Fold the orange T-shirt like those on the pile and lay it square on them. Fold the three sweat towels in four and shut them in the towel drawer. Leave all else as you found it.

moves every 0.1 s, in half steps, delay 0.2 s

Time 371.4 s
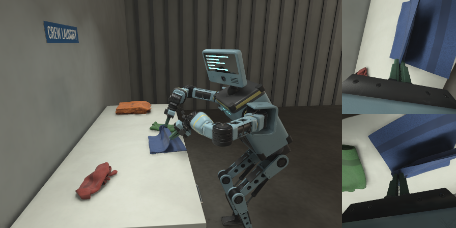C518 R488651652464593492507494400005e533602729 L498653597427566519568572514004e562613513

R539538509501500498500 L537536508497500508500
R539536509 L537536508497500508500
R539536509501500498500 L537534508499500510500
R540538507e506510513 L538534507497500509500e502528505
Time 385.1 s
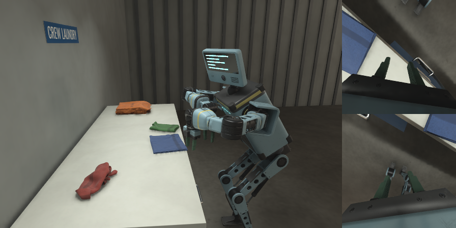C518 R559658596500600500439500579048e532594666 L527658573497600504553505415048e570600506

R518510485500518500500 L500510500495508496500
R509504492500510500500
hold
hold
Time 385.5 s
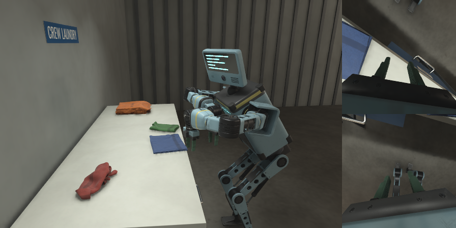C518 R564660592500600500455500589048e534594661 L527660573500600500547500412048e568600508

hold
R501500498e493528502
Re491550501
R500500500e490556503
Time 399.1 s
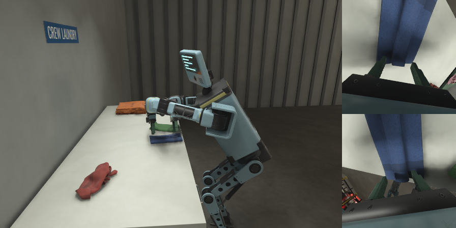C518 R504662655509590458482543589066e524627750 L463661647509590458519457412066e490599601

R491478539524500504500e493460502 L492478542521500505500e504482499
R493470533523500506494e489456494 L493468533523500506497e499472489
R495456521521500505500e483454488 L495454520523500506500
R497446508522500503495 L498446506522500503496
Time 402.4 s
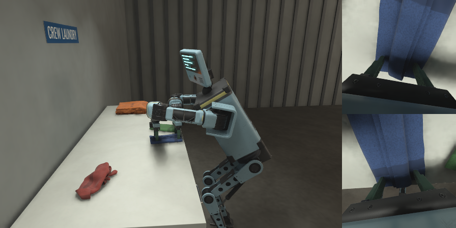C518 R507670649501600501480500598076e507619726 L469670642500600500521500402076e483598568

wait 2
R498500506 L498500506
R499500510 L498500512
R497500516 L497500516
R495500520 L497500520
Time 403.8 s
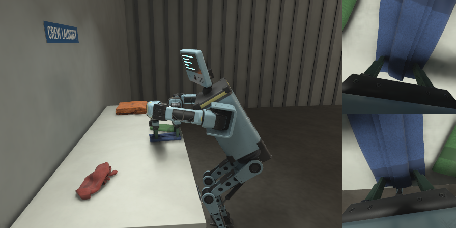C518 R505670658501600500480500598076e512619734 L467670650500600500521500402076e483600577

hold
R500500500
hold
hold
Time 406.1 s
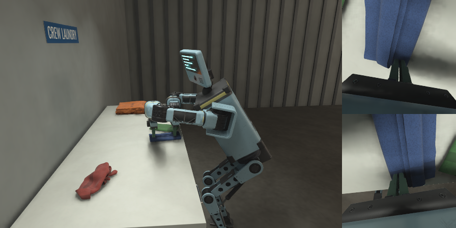C518 R502668647499600507480492598004e505615720 L465667640499600507521507403005e483599562

L500506500
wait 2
R500502500 L500502500
R500504500
R500504500 L500502500
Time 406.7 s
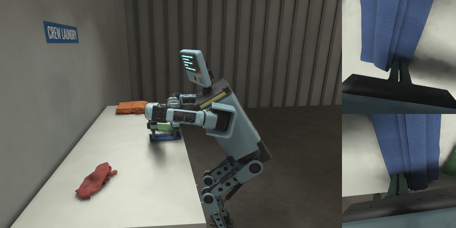C518 R502670647499600507480492598004e505616720 L465669640499600507521507403005e483599563

R500504500 L500502500
R500504500 L500504500
R500504500
R503504499 L503502499
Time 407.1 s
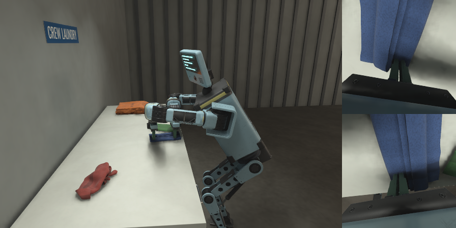C518 R502670647499600507480492598004e505617720 L465670640499600507521507403005e483599563

R507502498500502500500 L507502498500502500500
R513502494500504500500 L511504498500504500500
R518504489501506498500 L516502495500506500500
R522504486501506498500 L521502494500506500500
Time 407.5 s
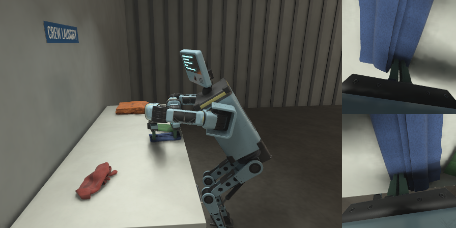C518 R503671647499600507481492598004e505617719 L466670639499600507520507402005e483600562

R524502485500506500500 L523502493500506500500
R527504484500506500500 L523504493500506500500
R527504484500508500500 L523504493500508500500
R527504484500508500500 L523504493501508498500
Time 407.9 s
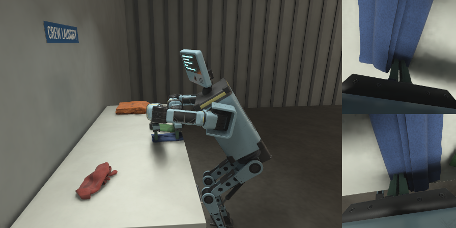C518 R508671644499600508485492599004e504618716 L470671638499600507516507402005e483599560

R527504482498506499500 L523502493501506498500
R525504483499506497500 L523504493500506500500
R521504488501506498500 L519504494500506500500
R515504493 L515504494498504499500
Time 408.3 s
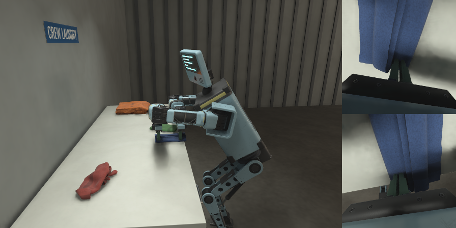C518 R513671640499600508491492599004e503619712 L475671637499600507511507401005e483599558

R510504495
R504504499498502499510 L504504501500502500509
R502502505 L502504507
R501502509500500500512 L501502511501500498519
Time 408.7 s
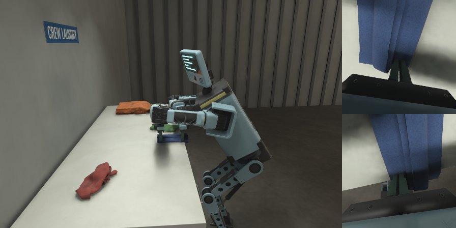C518 R516671639500600508493492599006e502619710 L478671636499600507508507401005e484599557

R500504513 L498502512
R498502512500500500513 L498504512498500499513
R497502514498500499500 L497504514
R497504516498500499513 L498504512498500499513
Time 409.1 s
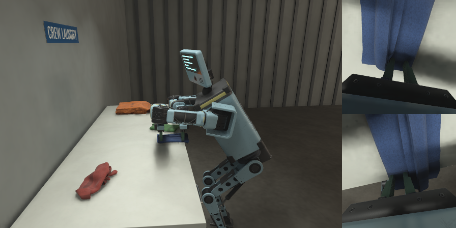C518 R516671640499600508493492599030e503619712 L478671638500600507508507401029e483599560

R497504516498500499500 L497502514498500499500
R499502515498500499514 L499504515497500501515
R499502516 L499504516
R499502516500500500515 L497502514500500500515
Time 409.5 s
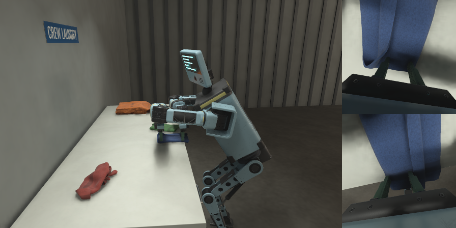C518 R516671644500600506493494600054e504620717 L478671641500600506508506400054e483600563

R497502516 L499502516
R497502516500500500515 L499504516500500500515
R498502518 L498502518
R498500518500500500515 L497502516500500500515
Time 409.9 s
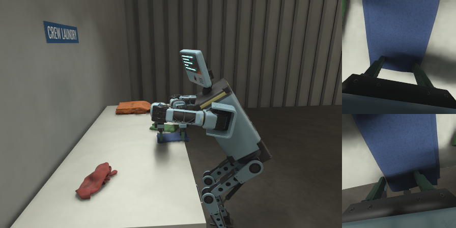C518 R516671647500600506493494600082e505620720 L478670644500600505508505400082e483600567

R499500516 L497502516
R498502512 L498502512
L498498506
L499496502
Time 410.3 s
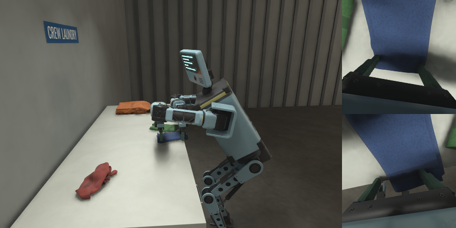C518 R515671651500600506493494600104e507620724 L478670648500600505508505400104e483600570

hold
hold
hold
R501504496
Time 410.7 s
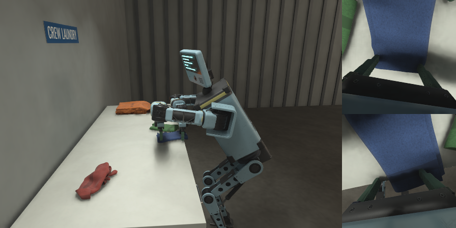C518 R515672651500600506493494600104e507620724 L478670648500600505508505400104e483600570

R501504490
R501502484501500498500 L498502499
R501502477
R502502475
R503502478
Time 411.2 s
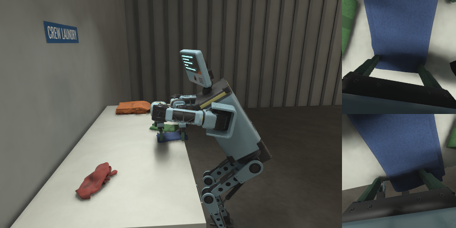C518 R516672648500600507493493600104e505620720 L477670648500600505508505400104e483600570

R501502477
R501502477
R501500477 L501502498
R501500477
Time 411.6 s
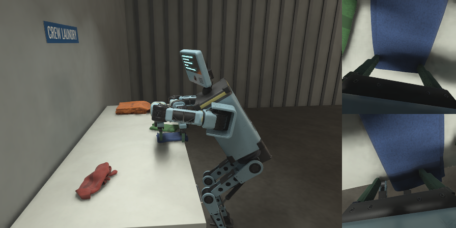C518 R516672643500600507493493600104e504620715 L477670648500600505508505400104e483600570

R502502482 L501500498
R502502488
R500502494
hold
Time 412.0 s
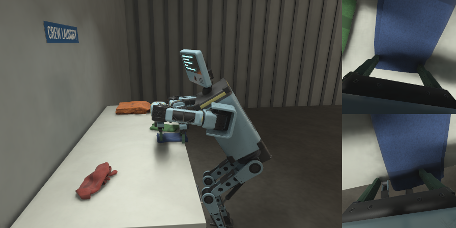C518 R516672639500600507493493600104e503621711 L477670648500600505508505400104e483600570

hold
R500480500499500502497 L500480500502500501497
R500458500 L499458497502500501490
R501438504500500500490 L501436492
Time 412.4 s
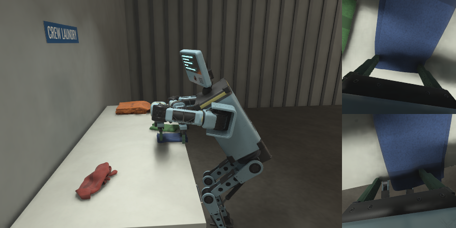C518 R516672639500600507493493600104e502620710 L478669648500600505507505400104e483599569

R501424509501500498483e499440508 L501424484500500500490e508456482
R502428520e504434518 L501426465e512456466
R504438527500500500496e509440529 L503438448499500497497e512468447
R504458525e509458529 L502458450
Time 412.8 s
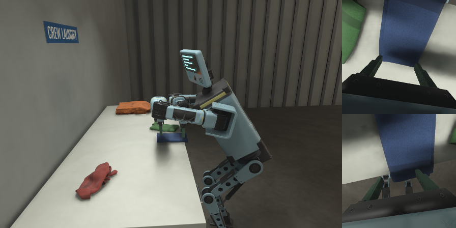C518 R517657640500600506493494600084e503608712 L478655645499600506507506400084e485591564

R502474518 L501472465500500500500
R501488511 L502488482
hold
hold
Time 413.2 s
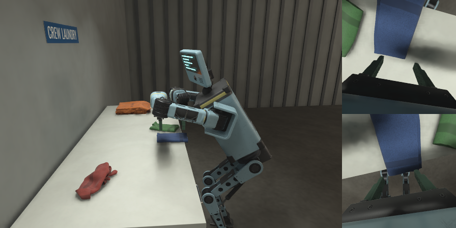C518 R517648645500600506493494600080e504602717 L478646635500600506508506400080e486588555

hold
R487496513502494501497 L492496491503492503497
R476492528503486503500e511482523 L484492480506484508495
R464486538506480506496e515474537 L477490469507476511500
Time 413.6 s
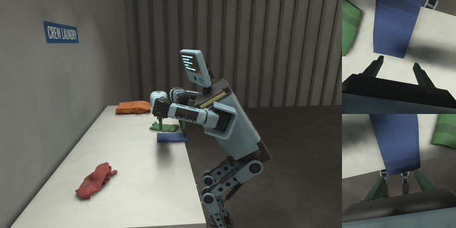C518 R516648646500600507491493599080e504602717 L478646635499600507510507401077e486588554

R456482548508476507495e519474542 L474488464509470511497
R451482551508474507500e524466546 L471486462511468512500
R450482548508474507497e526460541 L468486464510468514497
R447482543508474507500e523472537 L469488466510468514500
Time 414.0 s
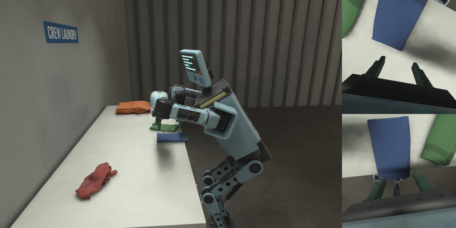C518 R507644656494599511475487596072e509596726 L472643627488599512530515406072e489586544

R446484541506474508497e521486532 L469490468510468514497
R447486539508474509500e516498529 L470490471512468515500
R446488534508474507497e512500521 L469492473510468514497
R446490528508474507500 L468492476510468514500
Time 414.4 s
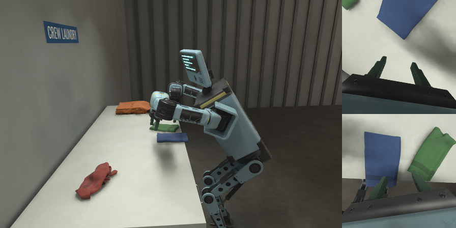C518 R496641666485598514457481588066e513592734 L465641620473595515549527417066e493585536

R444490523508474509497 L468492483510470514496
R444494517508472509500 L468494487510470514500
R445496513508472507497 L469496492510468514497
R442498508508474507500 L468498493510468514500
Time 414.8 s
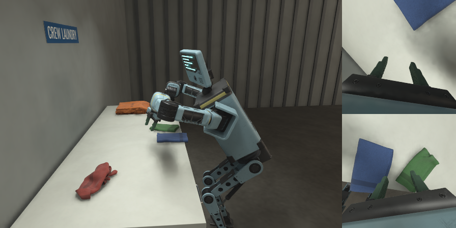C518 R483639671477596516441473576060e515593736 L458639616460590515564539434059e495586532

R442498503508474509500 L468500495510468514497e497496508
R442498502508474509500 L470500496510468514500e496494511
R441498501508474507496 L469498498509468516497
R439500500506474506500 L470500496510468514500
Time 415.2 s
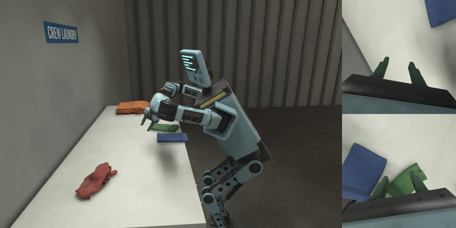C518 R471638672469594516428466561057e514593735 L451639614447584510573551455053e494585534

R438500502506474508500 L468502495512468515497
R437500500508474509500e496498492 L468502495510470514500
R437500500508472509495 L470504496510470514497
R436498497508472509500 L470504496510468514500
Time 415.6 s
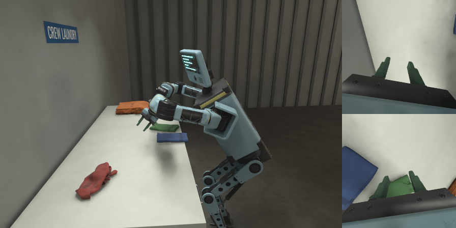C518 R457639673461591514420459543053e513594733 L444639614437578502575562478047e492587537

R434500496506474508500 L470504496510468514497e489502526
R432500496506474506500 L472506497510468514500
R434500495508474507497 L472506497510470514500
R449500495506480506500 L478508497509476511500
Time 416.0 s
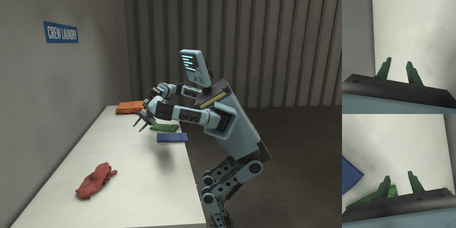C518 R442638672454588510415453524048e511595730 L437640613430571492571571501041e489588543

R465500497502488505500 L484504497506484508500
R482500498501494504500 L494502500502492505500
hold
hold
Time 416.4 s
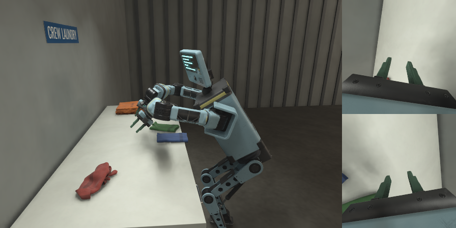C518 R434639672450586508415450513045e509597727 L434641612427566485565575514041e488590546

hold
hold
B500503501
B501507502
B502511504
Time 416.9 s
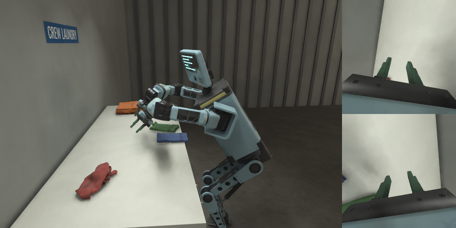C518 R434639671450586508415449513045e509597727 L434641612427566485565575514041e488590546

B502514505
L499500497 B503517506
B504520506
B504523507
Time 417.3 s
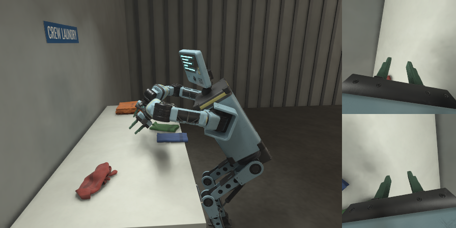C518 R431639663450586507415449512045e506597720 L432641604427566484565575515041e487590538

B504526508
B504529509
B505531510
B506532511
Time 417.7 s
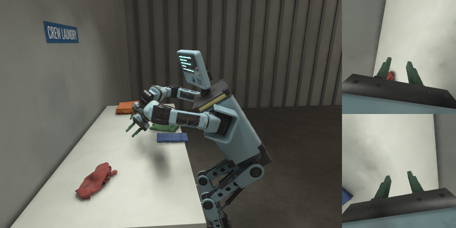C518 R427639648450586506414449510045e500597707 L429641589427566482564575516041e486590525

B506534511
B506536512
B506537512
B506537512
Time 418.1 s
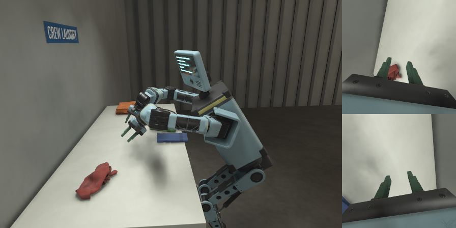C518 R421639628450586504414449507045e493597689 L426641568428566480564575518041e485590506

B506538512
B506539513
B506538513
B506537512
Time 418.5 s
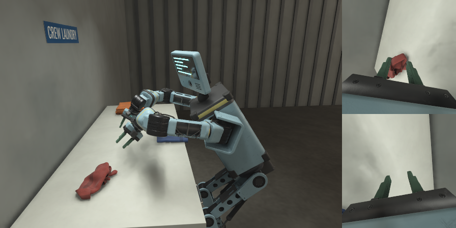C518 R417639605449586502414449503045e485597668 L423641546429566477563575521041e485590486

B506537511
B506536511
B506534511
B505532511
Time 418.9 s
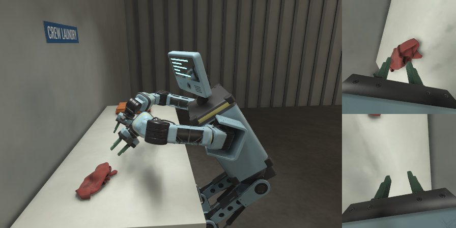C518 R413639582449586500414449500045e479597648 L422641523430566475562575523041e485590466

B505530510
B505527509
B504525508
B504522507
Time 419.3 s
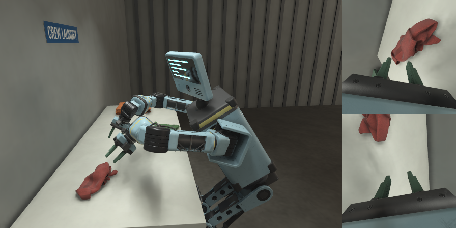C518 R410639564449586499414449497045e474597632 L421641505430566472561575525041e486590450

B503519506
B503516506
B502513505
B502510503
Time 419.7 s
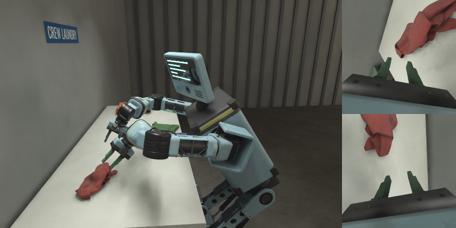C518 R409639551449586498414449496045e471597621 L421641493431566471561575526041e487590439

B501506501
hold
hold
L494514498499502502497
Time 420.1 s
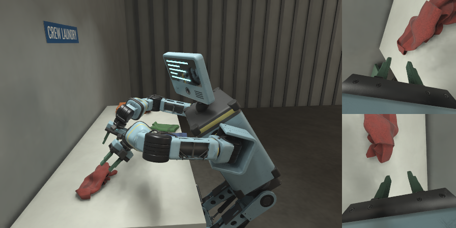C518 R408639547449586498414449495045e471597617 L421641489431566471561575527041e487590436

L486530491501504504500
L480544485499506508500
L477552482499510510500
L475556481501510511500
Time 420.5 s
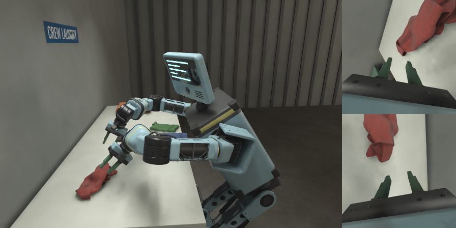C518 R408639548449586498414449495045e471597618 L418647488428564472559577525038e487594434

L476554483501508511500e501530485
L481544487499508508500
L486530491500506506497
L494514494
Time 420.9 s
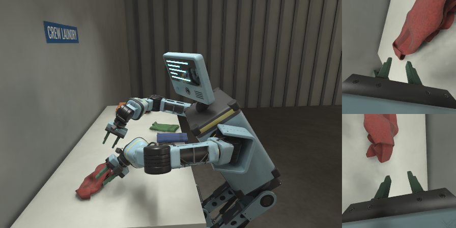C518 R408639548449586498414449495045e471597618 L413658484422558477555581521038e487601431

L499504497
hold
hold
hold
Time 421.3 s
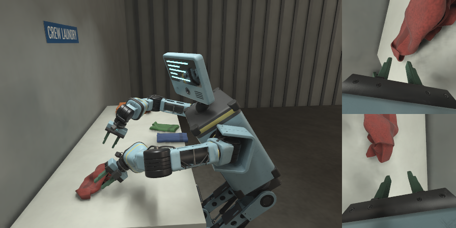C518 R408639548449586497414449495045e471597618 L412660483421557478554582520038e487603431

hold
hold
L499502497502496505500
L496504494505492510500
L494506494509490516500
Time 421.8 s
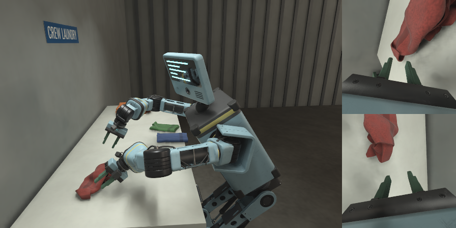C518 R408639548449586498414449495045e471597618 L412660483420556478552583522035e487603431

L490508492512486521500
L488508492511484523500
L486506491511486523500
L484506490510486520500
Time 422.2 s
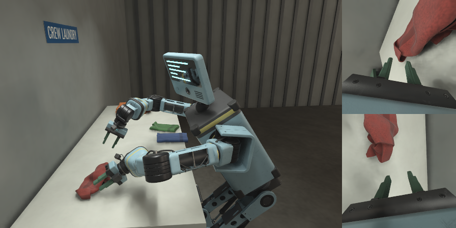C518 R408639548449586498414449495045e471597618 L410662481415546473537587533035e487609431

L484508492509488516500
L481508494505494510500e494510513
L479508495
L477504494
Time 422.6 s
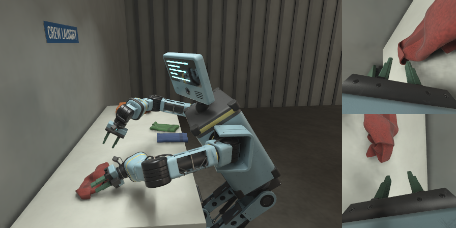C518 R408639548449586498414449495045e471597618 L406663480413538469523588541035e485613433

L477504492
L481502494
L489500496
L494500500
